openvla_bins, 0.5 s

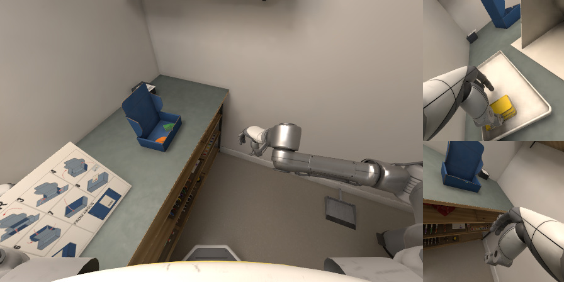R 156 28 690, -4 57 82, -43 -75 50, 51, tips 13 17 134, 25 84 135, 7 85 135, -11 43 71. L -774 257 652, 1 63 78, -34 73 -59, 41, tips 12 -12 134, 16 -90 135, 7 -47 80, -11 -44 72. Base. Head 0 50. Camera 702, 0 -64 -77

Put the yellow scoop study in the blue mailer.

128 128 128 128 128 128 126 128 128 128 128 128 128 128 128 128 128 128 128 129 124 131 128 128 128 101 128 128 128 128 128 128 128 128 128 128 128 128 128 128 128 128 128
